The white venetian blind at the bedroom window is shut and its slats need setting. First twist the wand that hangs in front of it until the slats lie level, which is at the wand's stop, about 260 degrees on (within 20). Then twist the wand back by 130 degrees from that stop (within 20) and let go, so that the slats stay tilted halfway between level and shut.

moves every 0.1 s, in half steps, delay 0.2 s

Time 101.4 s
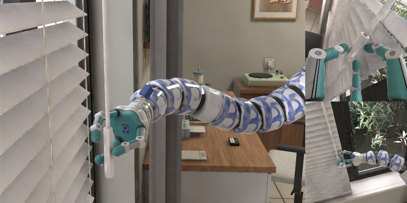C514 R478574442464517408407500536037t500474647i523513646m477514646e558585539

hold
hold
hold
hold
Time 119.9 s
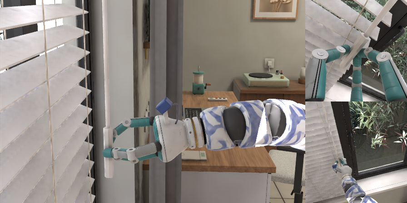C514 R481573442402517493493500600011t500478646i507506644m493507644e595581491

R498500507500456500500i493489494m506490494
R498500507500454500500
R498500507498452501500
R498500507498452501500i494489495m505490495
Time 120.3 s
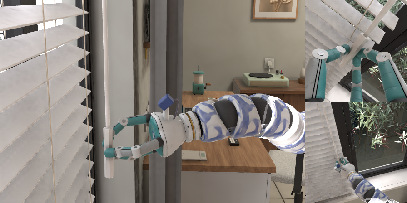C514 R480573442406518472471500596011t500478646i506506644m493506644e590587504

R497500505499452502500
R497500505501452502500
R497500505500452500500
R497500505500452500500i495488495m504490496
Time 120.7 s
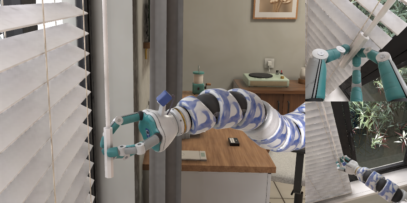C514 R480573442417517447446500584011t500477647i507506645m493506644e582592519

R497500505500452500500
R497500505500452500500
R497500505500452500500
R497500503500452500500t500516493i496488495m503491496
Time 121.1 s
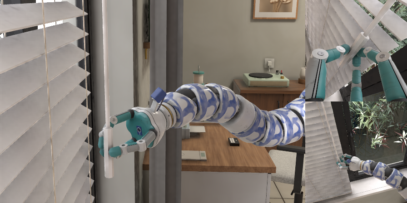C514 R479573442435517426425500566011t500477647i507505645m493505644e572591531

R497500503500452500500
R497500503499454498500
R499498502500462500500t500516492i497489495m502491497
R501498504500472500500
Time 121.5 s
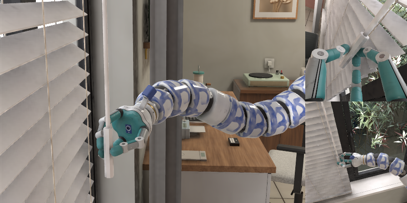C514 R478573442458517411409500542011t500477647i507505645m493505644e561587538

R503498503
R505498503502492499500
hold
hold
